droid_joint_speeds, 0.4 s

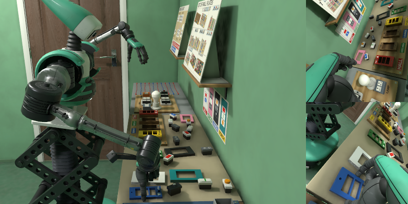R joints 96 90 -108 81 131 -81 -112, 363 -488 15, 0 1 -100, -4 100 1, 37, tips 15 8 125, 15 78 126, 6 44 69, -10 41 61, -22 40 55. L joints 100 113 -60 124 125 -82 -27, 320 369 302, 2 0 -100, -71 70 -1, 96, tips 15 12 123, 21 -106 124, 4 -106 125, -13 -107 122, -28 -104 102. Torso joints 218. Base. Camera 369 -1270 546, 3 96 -29, 100 -3 0

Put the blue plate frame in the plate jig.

[0.09, 0.11, 0.16, 0.21, -0.10, -0.12, 0.24, 0.76, 0.000, 0.000, 0.000, 0.000, 0.000, 0.000, 0.000, 0.000, 0.000, 0.000, 0.000, 0.000, 0.000, 0.000, 0.000, 0.00, 0.00, 0.00, 0.00, 0.00, 0.00, 0.00, 0.00, 0.000, 0.000, 0.000, 0.000, 0.000, 0.000, 0.000, 0.000, 0.000, 0.000, 0.000, 0.000, 0.000, 0.000, 0.000, 0.000, 0.000, 0.000, 0.000]
